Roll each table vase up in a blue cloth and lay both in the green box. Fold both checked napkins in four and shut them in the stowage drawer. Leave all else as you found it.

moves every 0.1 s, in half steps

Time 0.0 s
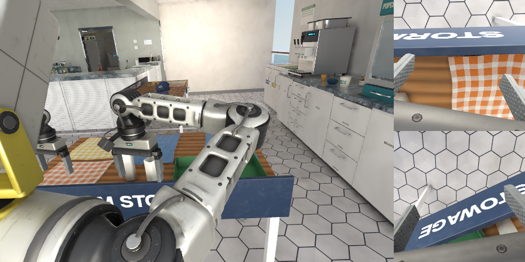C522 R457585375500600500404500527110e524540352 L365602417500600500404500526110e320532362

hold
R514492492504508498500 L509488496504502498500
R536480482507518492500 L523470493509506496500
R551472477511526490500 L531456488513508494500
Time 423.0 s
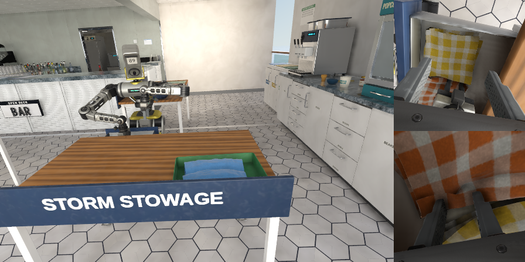C522 R351677626500600500521500598035e281607636 L398622630493600500496500400070e473575636

R500490500
R500484500
R500476500
R500468500
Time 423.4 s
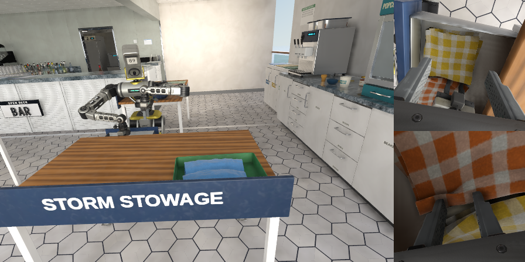C522 R351674626500600500521500598035e280606636 L398622630493600500496500400070e473575636

R500460500
R500450500
R500446500
R497442505497494501500e493466491
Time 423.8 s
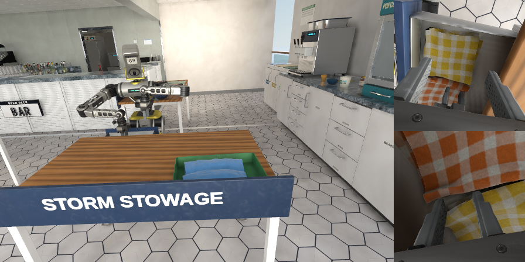C522 R351663626500600500521500598035e279601634 L398622630493600500496500400070e473575636

R493440512495488501500
R490440513495486501500
R490440513493486500500
R489444514490488501500
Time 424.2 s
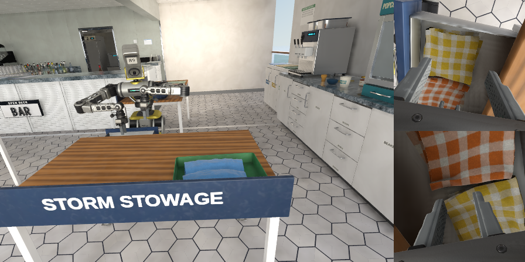C522 R349650629500600495511505599035e277593633 L398622630493600500496500400070e473575636

R485448514486488501500
R482450515485486502500
R485454514486488501500
R492472509492494502500
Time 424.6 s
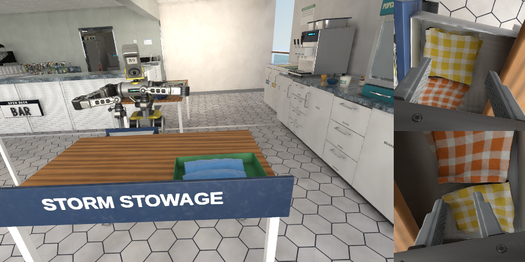C522 R345638632500599484502516599035e274587634 L398622630493600500496500400070e473575636

R498492503497498501500
R501500498
hold
R504504498502500501500
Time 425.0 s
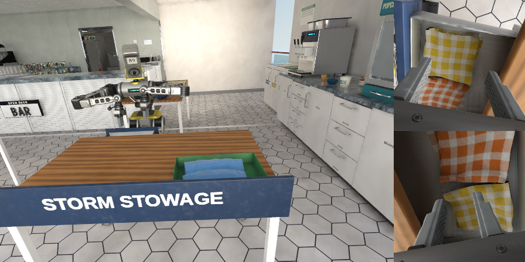C522 R345637633500598482501518598035e273587634 L398622630493600500496500400070e473575636

R520522486511496502500
R538542476519494500500
R550562474523494500500
R553576481521492501500
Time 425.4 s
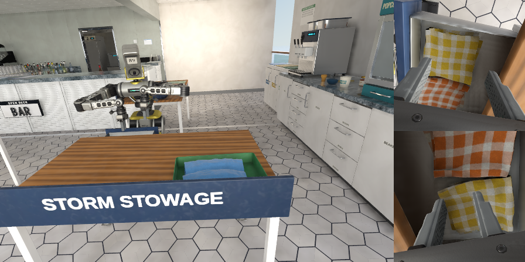C522 R352646628500600495497505600035e280592631 L398622630493600500496500400070e473575636

R546582486512494500500
R535582488
R521574492e523530500
R509562496
